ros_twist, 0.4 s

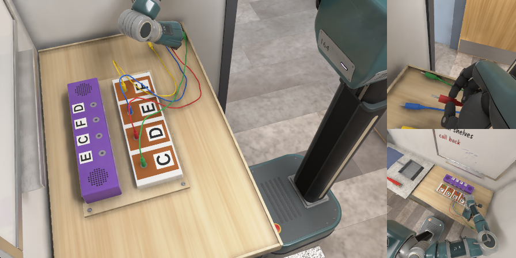R 384 -408 63, -4 -50 -87, -100 7 0, 1, tips 18 34 107, 19 56 109, 6 44 66, -10 41 58, -22 40 53. Base. Camera 618 459 824, -20 -54 -82, -93 35 -1

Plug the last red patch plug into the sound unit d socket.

twist: {linear: {x: 0.057, y: 0.034, z: 0.096}, angular: {x: -0.28, y: -0.54, z: -0.19}}
gripper: {position: 0.000}
thumb: {thumb_x: 0.000, thumb_y: 0.000, thumb_z: 0.000}
index: {index_x: 0.000, index_y: 0.000, index_z: 0.000}
middle: {middle_x: 0.000, middle_y: 0.000, middle_z: 0.000}
ring: {ring_x: 0.000, ring_y: 0.000, ring_z: 0.000}
little: {little_x: 0.000, little_y: 0.000, little_z: 0.000}
cmd_vel: {linear: {x: 0.000, y: 0.000}, angular: {z: 0.000}}
